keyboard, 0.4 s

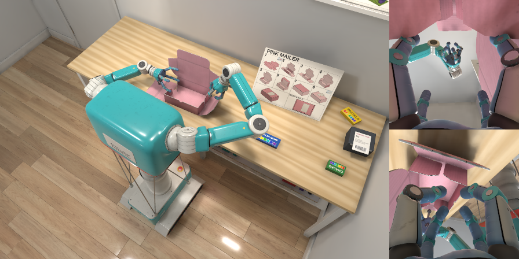R 45 1146 947, -38 92 12, -77 -24 -59, 30, tips 0 -23 122, 20 0 121, 0 21 121, -21 0 121. L -188 1201 1103, 86 4 -51, 34 69 63, 119, tips 0 66 123, 65 0 124, 0 -66 123, -66 0 123. Base. Camera 1322, -4 84 53, 100 5 0

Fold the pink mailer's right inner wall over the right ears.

R> d55 f31 s11 i2 e12 j11 z13 L> z7
